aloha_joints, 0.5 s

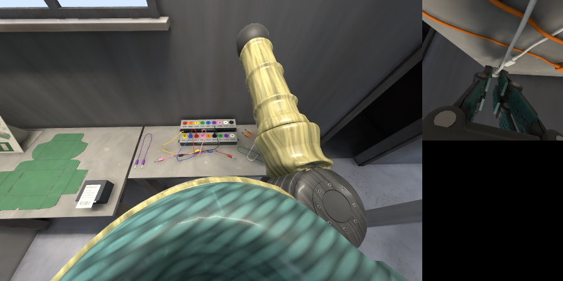R joints 104 24 -27 124 11 68 -146, 433 -692 64, 42 -71 -56, 88 47 7, 13. Torso joints 817. Base. Head -30 54. Camera 113 -38 836, 50 -29 -81, -51 -86 0
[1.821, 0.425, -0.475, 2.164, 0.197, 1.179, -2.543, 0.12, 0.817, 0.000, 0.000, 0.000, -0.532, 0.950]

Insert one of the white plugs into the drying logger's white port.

[2.116, 0.463, -0.510, 2.247, 0.108, 0.792, -2.459, 0.00, 0.818, 0.000, 0.000, 0.000, -0.529, 0.948]
